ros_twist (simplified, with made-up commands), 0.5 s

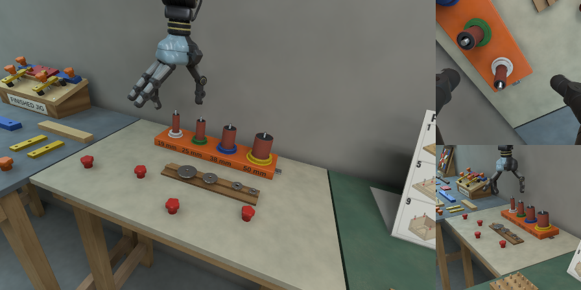R 670 -217 169, -1 -2 -100, -65 76 0, 112, tips 0 -72 176, 30 125 157, 0 63 178, -30 124 157. Camera 49 -370 384, 87 2 -49, 9 -99 12

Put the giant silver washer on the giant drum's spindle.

twist: {linear: {x: -0.089, y: -0.038, z: -0.025}, angular: {x: -0.02, y: 0.02, z: 0.18}}
gripper: {position: 0.078}
thumb: {thumb_x: 0.000, thumb_y: 0.023, thumb_z: 0.000}
index: {index_x: 0.000, index_y: 0.000, index_z: 0.000}
middle: {middle_x: 0.000, middle_y: -0.034, middle_z: -0.012}
ring: {ring_x: 0.000, ring_y: 0.000, ring_z: 0.000}
